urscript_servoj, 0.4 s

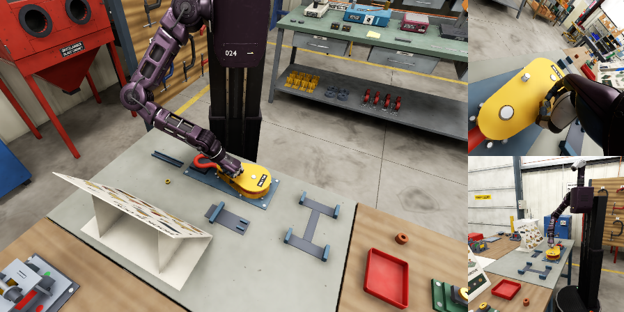R joints 31 41 -85 104 45 -33 -13, 301 -29 61, 0 0 -100, 20 98 0, 6, tips 15 26 91, 15 53 92, 6 36 54, -8 34 49, -18 35 44. Torso joints 907. Base. Camera 918 -58 787, -70 4 -71, 4 100 2
servoj([0.5336, 0.7133, -1.4864, 1.8072, 0.7769, -0.5725, -0.2210])
rq_move(235)
set_thumb([0.015, 0.026, 0.091])
set_index([0.015, 0.053, 0.092])
set_middle([0.006, 0.036, 0.054])
set_ring([-0.008, 0.034, 0.049])
set_little([-0.018, 0.035, 0.044])
set_torso([0.907])
set_base([0.000, 0.000, 0.0000])

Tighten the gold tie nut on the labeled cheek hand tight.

servoj([-0.0935, 0.4819, -0.8921, 1.9445, -0.1646, -0.9611, 0.6574])
rq_move(255)
set_thumb([0.016, 0.036, 0.085])
set_index([0.017, 0.041, 0.085])
set_middle([0.006, 0.037, 0.053])
set_ring([-0.008, 0.035, 0.048])
set_little([-0.018, 0.035, 0.043])
set_base([0.000, 0.000, 0.0001])
